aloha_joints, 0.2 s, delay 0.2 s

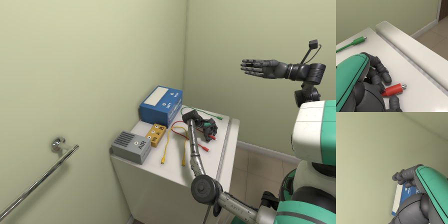R joints 105 72 -26 138 -116 90 -20, 454 -218 1263, 80 59 7, 58 -75 -32, 96, tips 15 -12 123, 21 106 124, 4 106 125, -13 107 122, -28 104 102. L joints 88 3 -58 62 98 -89 -29, 506 -119 851, -40 2 -92, 3 100 0, 14, tips 17 -27 106, 17 -67 107, 6 -44 75, -10 -40 66, -21 -39 59. Torso joints 127. Base. Camera 293 526 1553, 49 -60 -63, -78 -63 -1
[1.532, 0.045, -1.018, 1.085, 1.703, -1.555, -0.503, 0.14, 0.017, -0.027, 0.106, 0.017, -0.067, 0.107, 0.006, -0.044, 0.075, -0.010, -0.040, 0.066, -0.021, -0.039, 0.059, 1.826, 1.257, -0.454, 2.406, -2.026, 1.564, -0.345, 1.00, 0.015, -0.012, 0.123, 0.021, 0.106, 0.124, 0.004, 0.106, 0.125, -0.013, 0.107, 0.122, -0.028, 0.104, 0.102, 0.127, 0.000, 0.000, 0.000]

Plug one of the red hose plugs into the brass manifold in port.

[1.518, 0.047, -1.022, 1.086, 1.696, -1.547, -0.512, 0.14, 0.017, -0.027, 0.105, 0.017, -0.067, 0.107, 0.006, -0.044, 0.075, -0.010, -0.040, 0.066, -0.021, -0.039, 0.059, 1.825, 1.257, -0.454, 2.406, -2.026, 1.563, -0.346, 1.00, 0.015, -0.012, 0.123, 0.021, 0.106, 0.124, 0.004, 0.106, 0.125, -0.013, 0.107, 0.122, -0.028, 0.104, 0.102, 0.127, 0.000, 0.000, 0.000]
